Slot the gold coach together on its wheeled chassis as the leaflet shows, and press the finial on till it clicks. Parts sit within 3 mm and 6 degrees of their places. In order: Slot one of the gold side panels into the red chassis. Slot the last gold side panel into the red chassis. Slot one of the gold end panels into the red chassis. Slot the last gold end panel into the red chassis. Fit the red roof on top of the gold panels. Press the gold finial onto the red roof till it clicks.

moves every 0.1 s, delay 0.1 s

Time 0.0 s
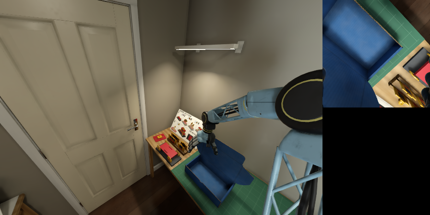C529 R575660386500600500403500525152t500408676i530590678m500590678r470590678e580523293

hold
B500500503
B500500512
B500500525
R498500500 B500500537
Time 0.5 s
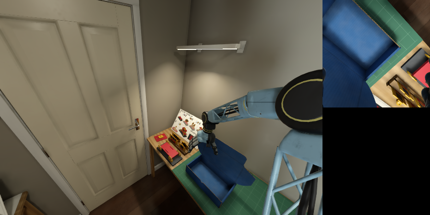C529 R575660386500600500403500525152t500408676i530590678m500590678r470590678e580523293

B500500548
R499500500 B500500558
B500500566
R499499500 B500500571
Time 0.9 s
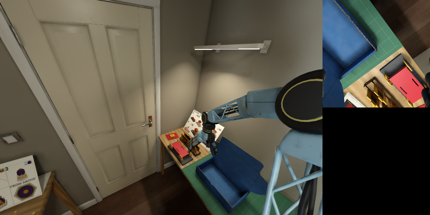C529 R574660386500600500403500524152t500408676i530590678m500590678r470590678e581523292

B500500574
B500500576
B500500575
B500500571
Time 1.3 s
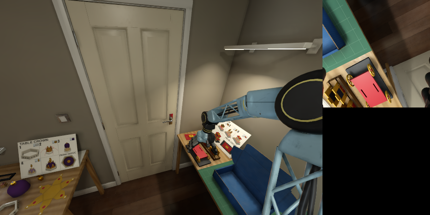C529 R574660386500600500403500524152t500408676i530590678m500590678r470590678e581523292

R500500500 B500500565
B500500558
B500500549
R501500500 B500500538
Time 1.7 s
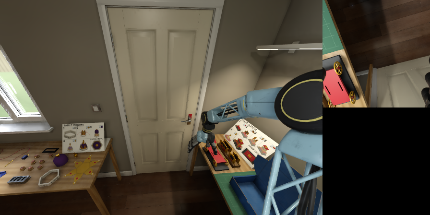C529 R574660386500600500403500524152t500408676i530590678m500590678r470590678e580523293

R502500499 B500500526
B500500513
R502500500 B505500504
B518500499
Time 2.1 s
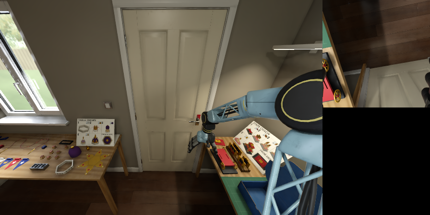C529 R575659386500600501403500524152t500408676i530590678m500590678r470590678e580523293

B534500499
B547500500
B554500500
B557500500
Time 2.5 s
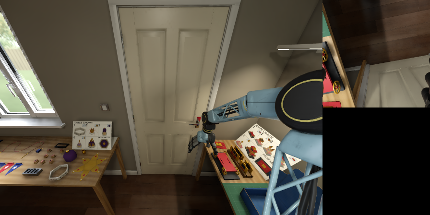C529 R575660386500600501403500525152t500408676i530590678m500590678r470590678e580523293

B555500500
B547500500
B534500500
B518500500
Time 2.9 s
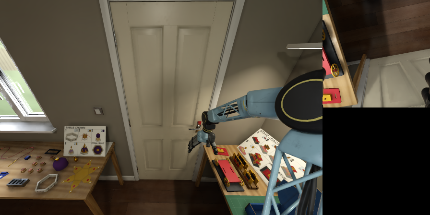C529 R575660386500600500403500524152t500408676i530590678m500590678r470590678e580523292

hold
hold
hold
hold
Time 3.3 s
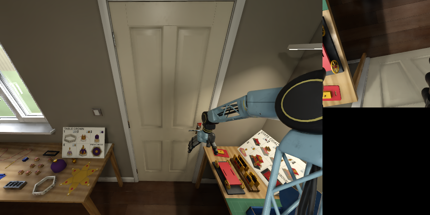C529 R575660386500600500403500524152t500408676i530590678m500590678r470590678e580523293

R507502501t500502500i500498500m500498500r500498500
R514503501t500506500i500494500m500494500r500494500
R524506503500499501500t500509500i500491500m500491500r500491500
R529508504500498501500t500510500i500490500m500490500r500490500
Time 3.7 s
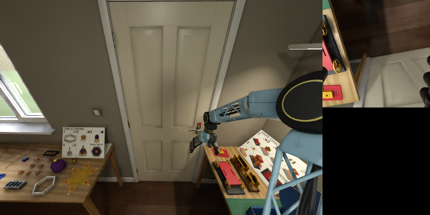C529 R580661387500600500403500524147t500414677i530584679m500584679r470584679e582524294

R533510505500497501500t500510499i500490499m500490499r500490499
R535511505t500508499i500490499m500490499r500490499
R536511505501498501500t500507500i500490500m500490500r500490500
R535511504501497501500t500506500i500490500m500490500r500490500
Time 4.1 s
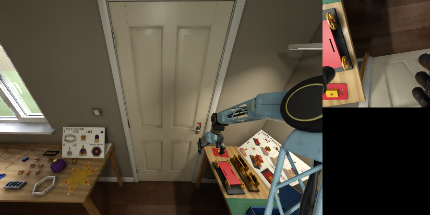C529 R594665389498600500402498521123t500424676i530571678m500571678r470571678e590528297

R535510504500497501500t500507500i500489500m500489500r500489500
R535511505500498500500t500508499i500489500m500489500r500489500
R535511505501498500500t500508499i500489500m500489500r500489500
R535511505501497501500t500508499i500489500m500489500r500489500
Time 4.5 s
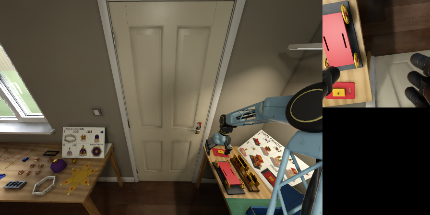C529 R609670391497600501401497517101t500433676i530557678m500557678r470557678e598532299

R535511505500497501500t500509500i500489500m500489500r500489500
R535513505500497501500t500510500i500489500m500489500r500489500
R534513505t500511500i500488500m500488500r500488500
R534512504501498500500t500510500i500488500m500488500r500488500
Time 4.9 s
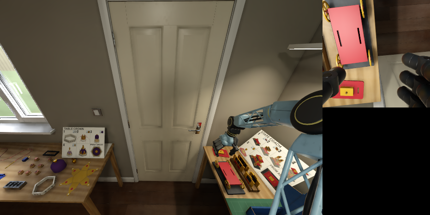C529 R622674393495600500401495513081t500441676i530546678m500546678r470546678e605536302

R535513505501497500500t500510500i500488500m500488500r500488500
R534514505501497501500t500511500i500488500m500488500r500488500
R534514505500497501500t500511500i500488500m500488500r500488500
R534514504500498501500t500512500i500489500m500489500r500489500
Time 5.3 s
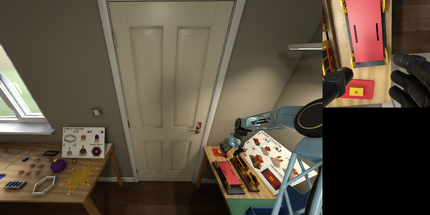C529 R636680395494600501401494509055t500453676i530531678m500531678r470531678e614543304

R533514505500498501500t500512500i500489500m500489500r500489500
R533515505501497500500t500512500i500495500m500495500r500495500
R533516505501497500500t500512500i500495500m500495500r500495500
R532517504500498501500t500512500
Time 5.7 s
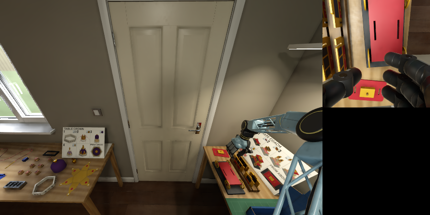C529 R650686398493600500400493505031t500467676i530521678m500521678r470521678e623551307

R532518504500498501500t500512500
R530520504501498500500t500506498i500495499m500495499r500495499
R527520504501498500500t500501500i500499500m500499500r500499500
R524520503t500502500
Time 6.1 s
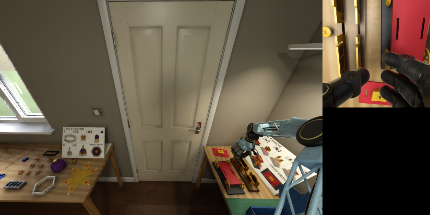C529 R664694400491600500400491502015t500478675i530516678m500516678r470516678e634563310

R518519503500499500500t500505499i500498499m500498499r500498499
R512517502t500514495i500493498m500493498r500493498
R507513500t500501500i500501500m500501500r500501500
R504510500t500498502
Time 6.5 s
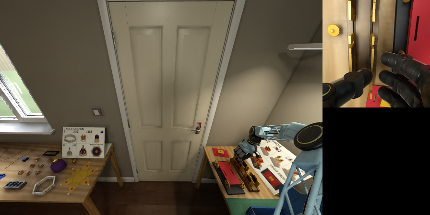C529 R670701401490600500400490501005t500485673i530513677m500513677r470513677e637569312

R501505500
hold
hold
hold
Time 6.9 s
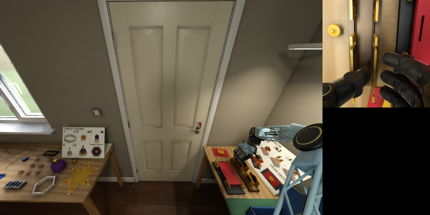C529 R670703401491600500400491501013t500481676i530517678m500517678r470517678e638571313

R500500500
hold
R500501500
R500507500
R501514500
R501518500
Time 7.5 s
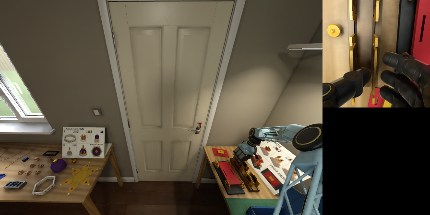C529 R670706401491600500400491501013t500480676i530517678m500517678r470517678e639572313

R500516500
R499510500
hold
hold
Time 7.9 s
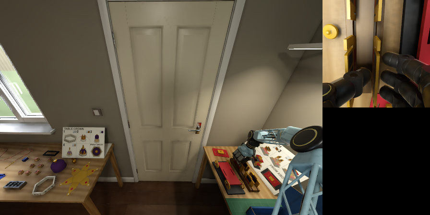C529 R671710401491600500400491501013t500480676i530517678m500517678r470517678e640575314

Rt500502500i500499501m500499501r500499501
Rt500505500i500496501m500496501r500496501
Rt500505500i500495500m500495500r500495500
Rt500505500i500494500m500494500r500494500
Rt500505500i500494500m500494500r500494500
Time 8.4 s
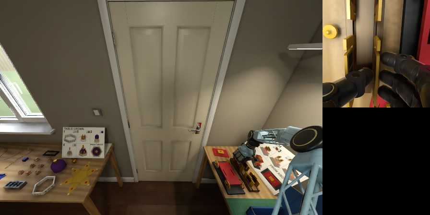C529 R670710401491600500400491501006t500484676i530513678m500513678r470513678e640575314

Rt500505500i500494500m500494500r500494500
Rt500504498i500497499m500497499r500497499
Rt500514493i500494496m500494496r500494496
Rt500523488i500489494m500489494r500489494
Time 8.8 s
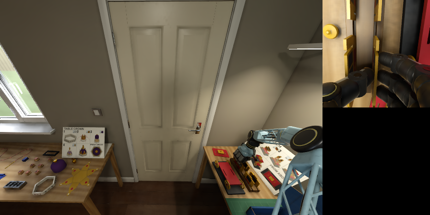C529 R670710401491600500400491501000t500486676i530510679m500510679r470510679e640574314

Rt500524487i500488494m500488494r500488494
Rt500524487i500487494m500487494r500487494
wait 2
R500488500
R499475500
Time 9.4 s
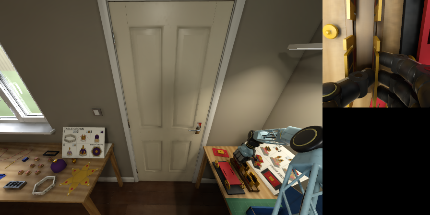C529 R670710401491600500400491501000t500488675i530509678m500509678r470510678e639574314

R496462498501499500500
R491458496501499500500
R480459491502499500500
R466466486502499500500
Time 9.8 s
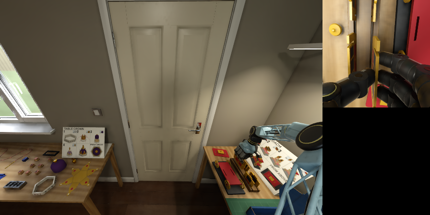C529 R668695400491600502400491500000t500488675i530509678m500509678r470510678e634562308

R456479481502499500500
R451491479502499500500
R449502478501498501500
R449507479501498501500
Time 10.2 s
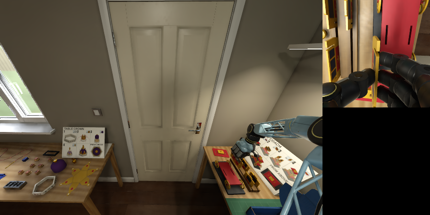C529 R650688392492600505400492498000t500488675i530509678m500509678r470510678e625548301

R455513481501499501500
R462516484501499501500
R475516489
R485513494
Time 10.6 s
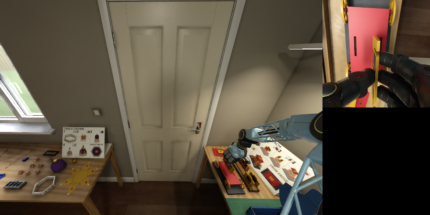C529 R633692385491599507400492496000t500488675i530509678m500509678r470510678e621544299

R494508497
hold
hold
hold
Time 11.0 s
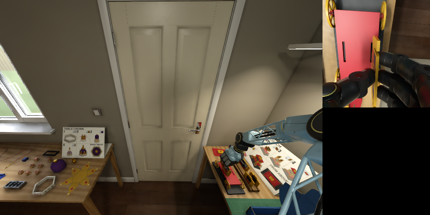C529 R629696383491599507400491496000t500488675i530509678m500509678r470510678e621544300

hold
R499502501
R499504501
R500505501
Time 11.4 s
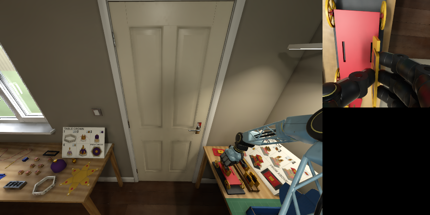C529 R629697384491599506401491496000t500488675i530509678m500509678r470510678e621545301

R500503500
R501501498
R501501496
R502501494
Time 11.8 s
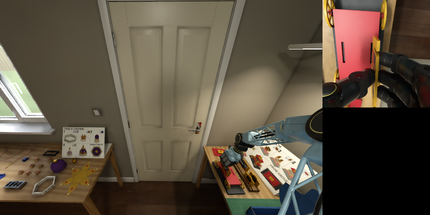C529 R630698383491599507401491496000t500488675i530509678m500509678r470509678e621545301

R502501494
R502501494
R502501494
R502501494
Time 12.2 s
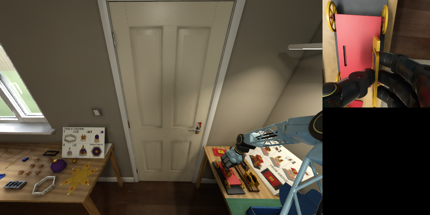C529 R630698381491599507401491496000t500488675i530509678m500509678r470509678e621545300

R502500494
R500500496
R498501498
hold
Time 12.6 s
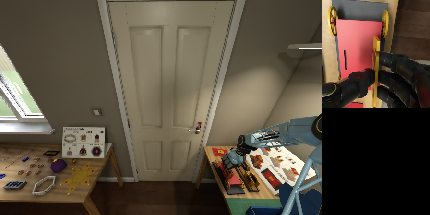C529 R631698379490599507401491496000t500488675i530509678m500509678r470509678e622544299

hold
hold
R500502501498500500500
R500504502496500501500
R500505503496500501500
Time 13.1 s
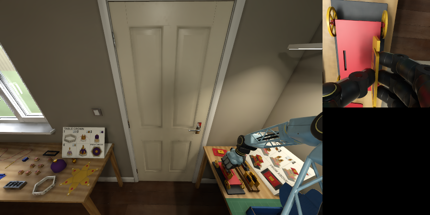C529 R630699379491599506401491496000t500488675i530509678m500509678r470509678e622545300

R500504503496500500500
hold
hold
hold
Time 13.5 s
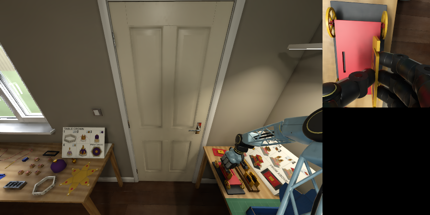C529 R630700380490600500401490496000t500488675i530509678m500509678r470509678e622547303

Rt500518491i500491496m500490496r500490496
Rt500506498i500497499m500497499r500497499
Rt500499500i500501500m500501500r500501500
hold
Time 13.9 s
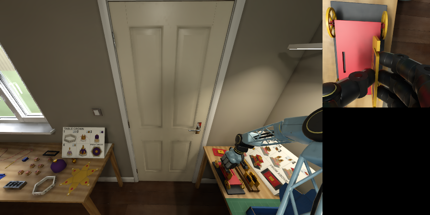C529 R630700380490600500401490496000t500488675i530510678m500510678r470510678e622547303

Rt500499500
Ri500501500m500501500r500501500
Rt500498500i500503500m500503500r500503500
Rt500493500i500508500m500508500r500508500
Rt500492500i500506500m500506500r500506500
Rt500495500
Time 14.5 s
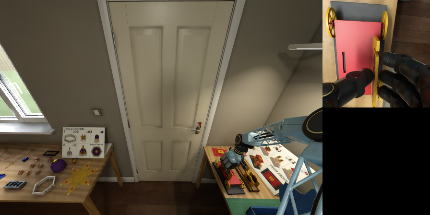C529 R630700380490600500401490496013t500481676i530517678m500517678r470517678e622547303

hold
hold
hold
hold
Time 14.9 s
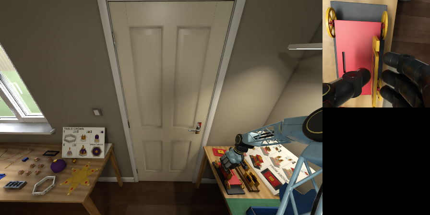C529 R630700380490600500401490496016t500479676i530518678m500518678r470518678e622547303

hold
hold
hold
hold
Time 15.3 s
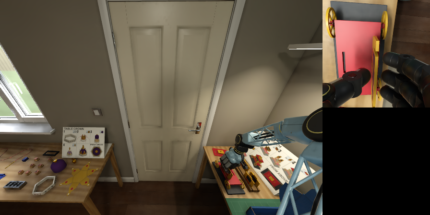C529 R630700380490600500401490496016t500479676i530518678m500518678r470518678e622547303

R500498500
R500489500
R501479501t500501500r500499500
R507473502
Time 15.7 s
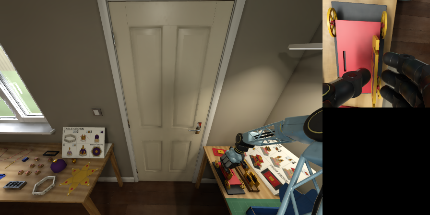C529 R630696380490600501401490496016t500479676i530518678m500518678r470518678e620545301

R515476506500501501500
R529484512
R541491517500501502500
R549498519
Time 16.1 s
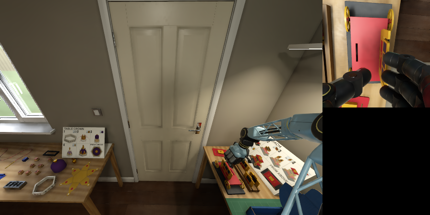C529 R641688384489599501401489497015t500480676i530518678m500518678r470517678e624546299

R550504520500501501500
R549508520500501501500
R549511520500501501500
R549514519500501501500
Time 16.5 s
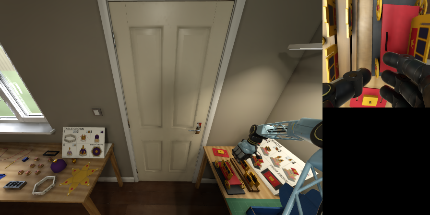C529 R662691393486599500401486499015t500480676i530518678m500518678r470517678e635559304

R546517518500502501500
R540521516
R532522513
R520520509
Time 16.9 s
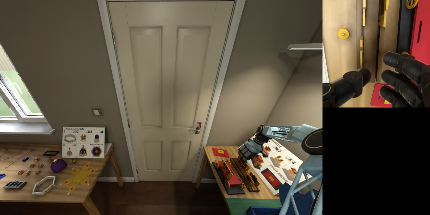C529 R679699399485599500401485500015t500480676i530518678m500518678r470517678e643575310

R509516505
R503509501
hold
R500500500
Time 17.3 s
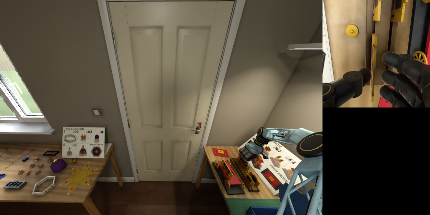C529 R682703401485599500401485500015t500480676i530518678m500518678r470517678e645579311

hold
hold
hold
R500507499
R500514499
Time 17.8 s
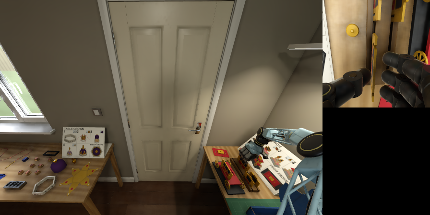C529 R682703401485599501401485500015t500480676i530518678m500518678r470517678e645579311

R500518499
R499515500
R499509500
hold
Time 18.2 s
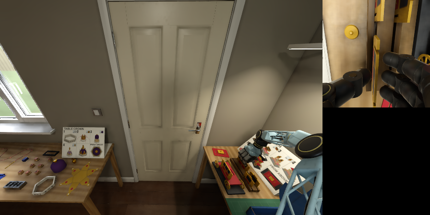C529 R682710401485599501401485500015t500480676i530518678m500518678r470517678e646582313

hold
Rt500501500i500498500m500498500r500498500
Rt500505500i500495500m500495500r500495500
hold
Rt500505500i500495500m500495500r500495500
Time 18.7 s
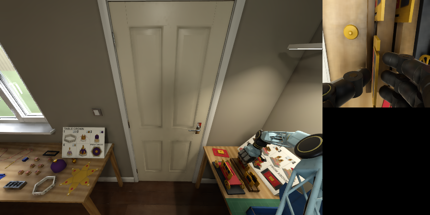C529 R682710401485599501401485500010t500482676i530515678m500515678r470514678e646582313

Rt500505500i500495500m500495500r500495500
Rt500505500i500495500m500495500r500495500
Rt500502500i500495500m500495500r500499500
Rt500505498i500498499m500498499r500497499
